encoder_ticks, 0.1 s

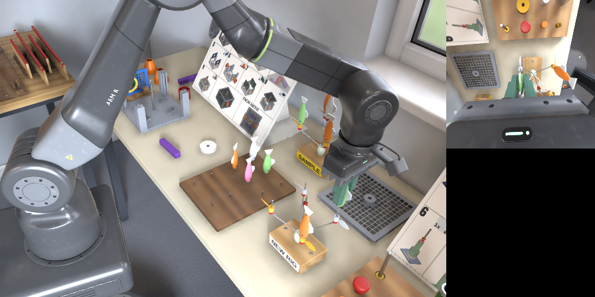R joints 12 44 73 0 63 62, 596 -184 962, 0 0 -100, -96 -27 0, 13. Torso joints 468. Base. Camera 168 -626 1548, 28 72 -64, 93 -36 1
2188,2547,2875,2047,2769,2757,13,468,0,0,2048

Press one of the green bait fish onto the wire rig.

2188,2551,2874,2047,2767,2757,0,468,0,0,2048
